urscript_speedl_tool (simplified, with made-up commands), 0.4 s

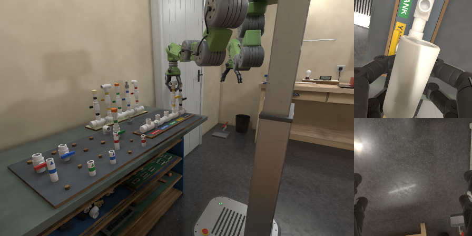R 417 168 1418, 0 100 1, -74 0 67, 126, tips 18 -74 147, 18 74 147, -18 74 147, -18 -74 147. L -23 198 1219, 1 100 -8, -95 3 31, 15, tips 18 13 146, 18 -18 145, -18 -6 143, -18 7 143. Base. Camera 417, 0 31 95, 100 2 0

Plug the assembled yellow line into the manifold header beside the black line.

right: speedl(in_tool([0.000, -0.001, 0.000, 0.00, 0.00, 0.00]), a=5)
right: rq_move(0)
right: set_thumb([0.000, 0.000, 0.000])
right: set_index([0.000, 0.000, 0.000])
right: set_middle([0.000, 0.000, 0.000])
right: set_ring([0.000, 0.000, 0.000])
left: speedl(in_tool([-0.002, -0.002, 0.007, 0.00, 0.00, 0.00]), a=5)
left: rq_move(255)
left: set_thumb([0.000, 0.010, 0.004])
left: set_index([0.000, -0.020, 0.007])
left: set_middle([0.000, -0.004, 0.004])
left: set_ring([0.000, 0.005, 0.004])
set_base([0.000, 0.000, 0.000])
